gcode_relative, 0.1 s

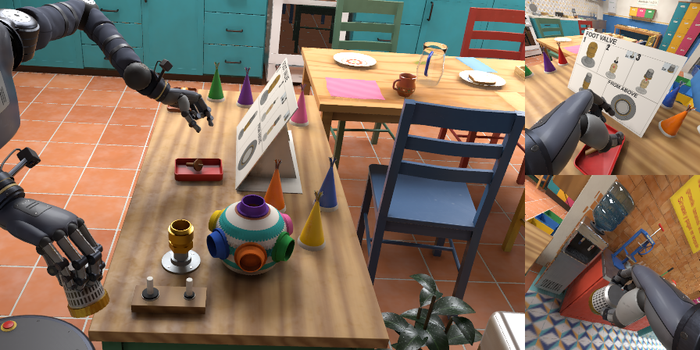R 462 -429 1074, 34 -18 -92, 91 -19 38, 41, tips 16 20 124, 21 76 126, 5 76 125, -12 71 122, -28 73 110. L 512 361 964, 59 -36 -72, -53 -85 -2, 21, tips 15 -21 124, 15 -72 126, 7 -43 74, -10 -40 66, -21 -39 59. Base. Camera 742 -1024 1615, -3 87 -50, 99 8 7

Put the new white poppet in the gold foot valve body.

T1 G91 G1 X0.0 Y0.0 Z0.0 A0.0 B0.0 C0.0 S26.5
T2 G91 G1 X-0.3 Y-13.7 Z17.7 A0.5 B0.5 C-2.0 S21.3
